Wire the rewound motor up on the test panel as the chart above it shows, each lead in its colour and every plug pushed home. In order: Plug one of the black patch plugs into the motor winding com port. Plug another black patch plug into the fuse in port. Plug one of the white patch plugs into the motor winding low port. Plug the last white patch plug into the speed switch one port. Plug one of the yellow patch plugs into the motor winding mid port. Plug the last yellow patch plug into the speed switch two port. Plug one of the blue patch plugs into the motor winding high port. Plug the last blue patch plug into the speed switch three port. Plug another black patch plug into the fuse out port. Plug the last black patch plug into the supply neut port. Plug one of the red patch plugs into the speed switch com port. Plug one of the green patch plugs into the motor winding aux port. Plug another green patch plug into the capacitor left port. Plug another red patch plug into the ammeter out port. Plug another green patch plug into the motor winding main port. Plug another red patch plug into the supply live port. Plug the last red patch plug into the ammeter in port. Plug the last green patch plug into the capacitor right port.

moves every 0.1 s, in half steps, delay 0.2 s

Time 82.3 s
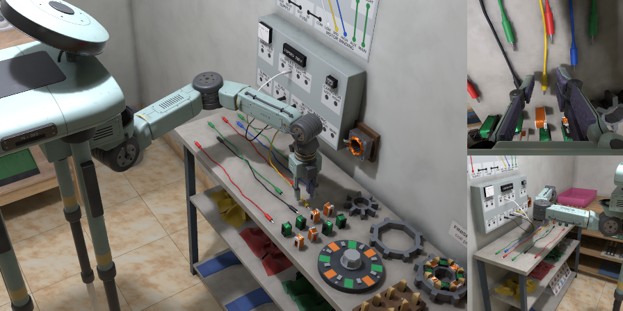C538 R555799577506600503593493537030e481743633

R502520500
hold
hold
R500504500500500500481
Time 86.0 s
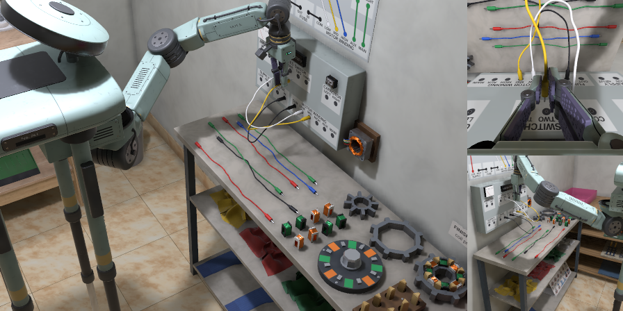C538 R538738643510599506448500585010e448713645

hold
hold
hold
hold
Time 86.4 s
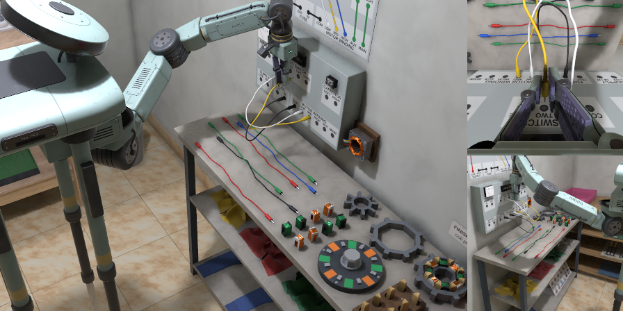C538 R539738644510599506447500585010e450713644

hold
hold
hold
hold
R511500504500498498500
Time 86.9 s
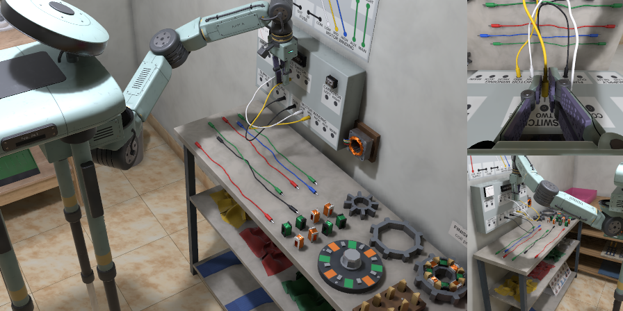C538 R539738644510599506447500585010e450713644

R519500507500496498500
R522500511
R518500509502498498500
R513496508507500491500e490494502
R509494507511500482500e470494513
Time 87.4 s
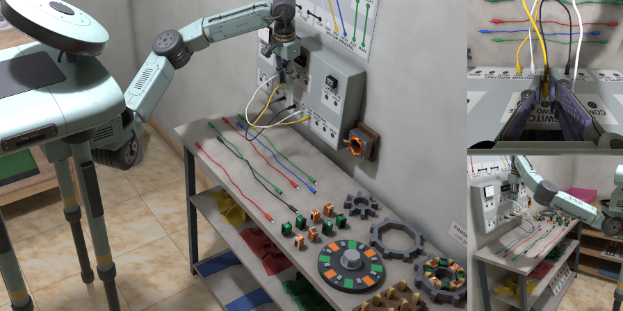C538 R543738646510599506445501584010e454713643

R511494506516500475500e456494519
R513496506516500473500e454498519
R518498509513500478500
R520498511
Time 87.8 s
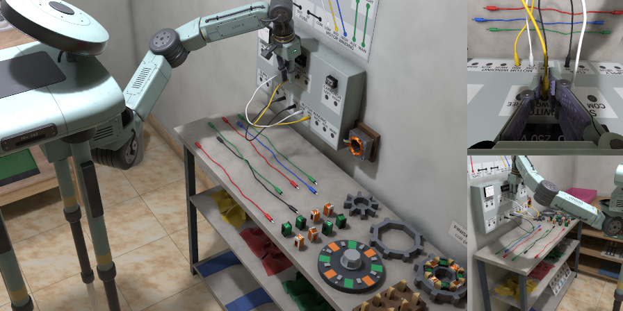C538 R544738647519597513445500583011e449712645

R516498510
R513498506503502493500
R507500503
R502500500
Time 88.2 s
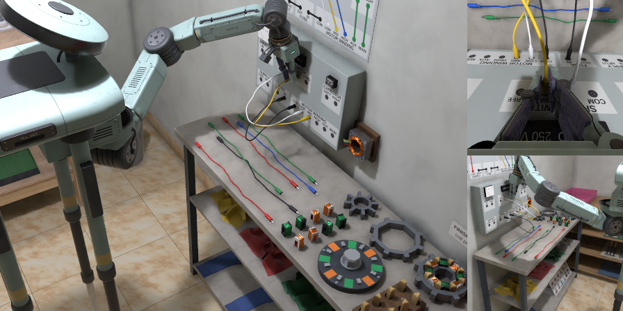C538 R545738648527595517445500583010e446713646

hold
R502498500
hold
hold
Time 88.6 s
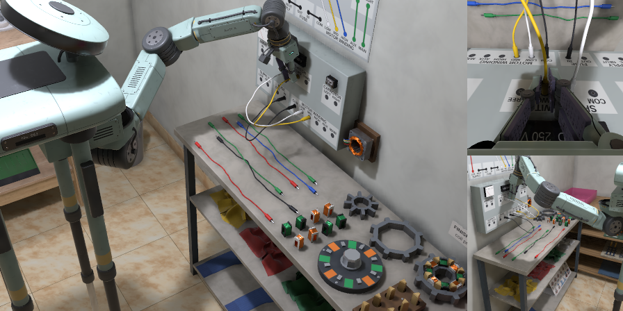C538 R545738648529594518445501584010e444713647

R502498500500500498510
R502498500500500498508
hold
hold
R496492499500500500505
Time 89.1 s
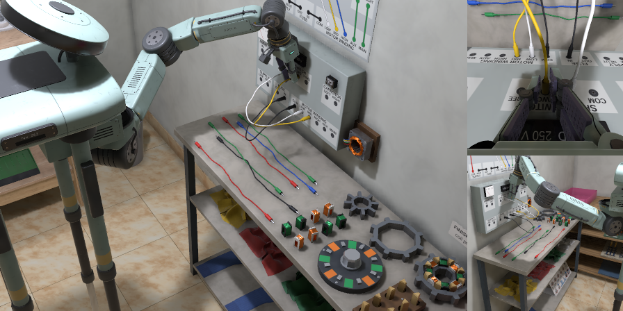C538 R546737648529594518445501584018e444713647

R491478495e506506501
R477464495498492498500e497506505
R457456497495480495500
R435456510490468489516
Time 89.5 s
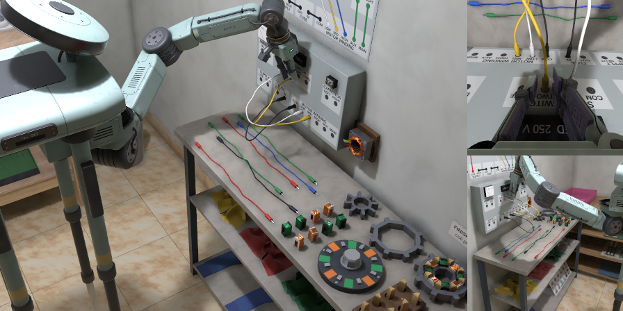C538 R544734647530594518445501583024e444713647

R417460523484458486500
R411478542480450487500
R412500556478448491500e414510520
R424532560477450495500e424520518
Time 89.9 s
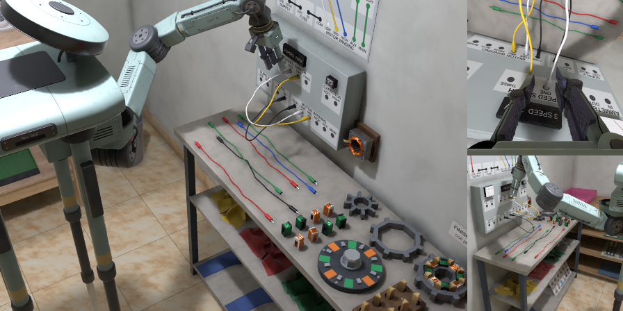C538 R530726650533593518427513567038e434712650

R438564558477448497500
R457592547478450501500
R470610539480450503500
R479618532481452505500e474546516
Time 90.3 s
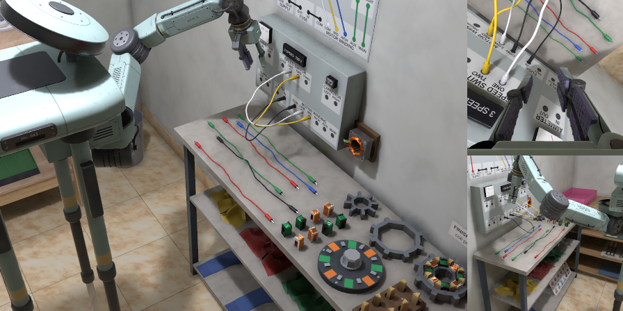C538 R515737663529594515408524529040e416720655

R482618529481452507500
R484620527481452509500
R486620528483452511500e502548512
R486618526485454510500e504542510
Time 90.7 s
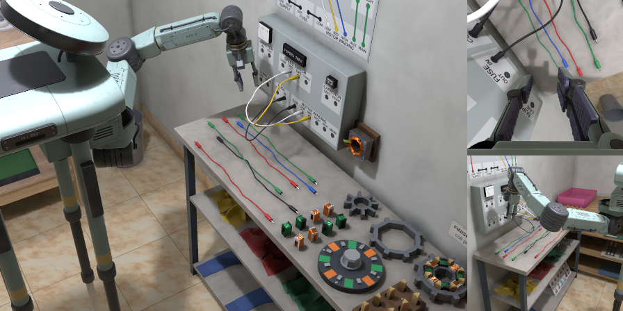C538 R511758668522597511403522497040e413727658

R486614526487454510500e501542508
R488606524489458510500e505542507
R491588520491464509500e507536505
R494564513495474507500e507524503
